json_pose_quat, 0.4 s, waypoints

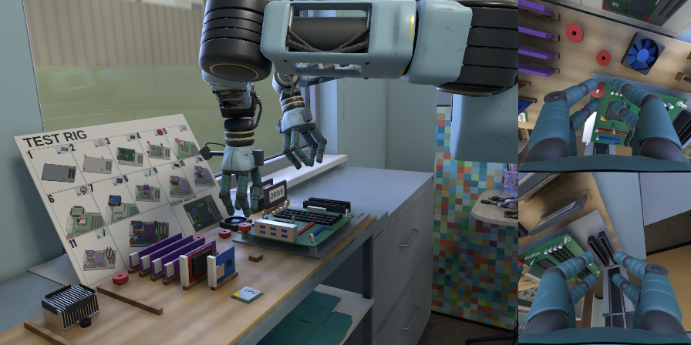R 491 -141 133, -35 14 -93, -38 -92 0, 23, tips 19 -20 131, 19 19 131, -19 19 131, -19 -19 131. L 514 112 81, 2 0 -100, 22 -98 1, 17, tips 18 17 131, 19 -17 131, -19 -17 132, -19 17 131. Base. Camera -4 783 342, 56 -80 -22, -82 -56 -5
{"right": {"position": [0.491, -0.141, 0.133], "rotation": [0.037, -0.963, 0.191, 0.188], "gripper": 0.023, "thumb": [0.019, -0.020, 0.131], "index": [0.019, 0.019, 0.131], "middle": [-0.019, 0.019, 0.131], "ring": [-0.019, -0.019, 0.131]}, "left": {"position": [0.514, 0.112, 0.081], "rotation": [0.002, 0.994, 0.111, 0.012], "gripper": 0.017, "thumb": [0.018, 0.017, 0.131], "index": [0.019, -0.017, 0.131], "middle": [-0.019, -0.017, 0.132], "ring": [-0.019, 0.017, 0.131]}, "base": [0.000, 0.000, 0.000]}

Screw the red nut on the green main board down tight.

{"right": {"position": [0.490, -0.141, 0.133], "middle": [-0.019, 0.019, 0.130], "ring": [-0.019, -0.018, 0.130]}, "left": {"position": [0.515, 0.118, 0.081], "rotation": [0.001, 0.804, 0.595, 0.001], "thumb": [0.018, 0.016, 0.131], "ring": [-0.019, 0.017, 0.132]}}
